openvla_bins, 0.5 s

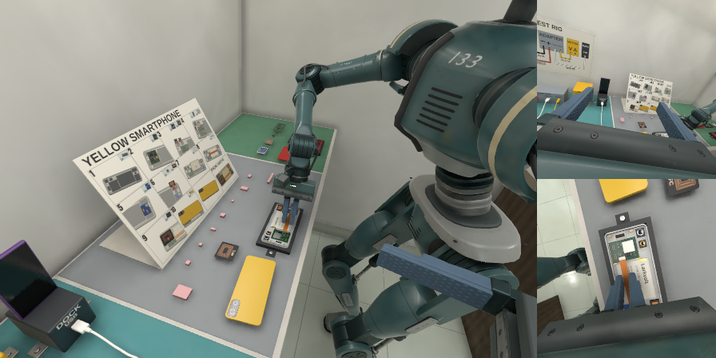R 56 113 740, -15 95 28, -95 -22 22, 10. L 72 97 177, -84 -30 46, 54 -50 68, 110. Base. Camera 546, 6 -82 -58

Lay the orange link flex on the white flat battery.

128 127 128 128 128 128 35 128 128 128 128 128 128 255 128 128 128
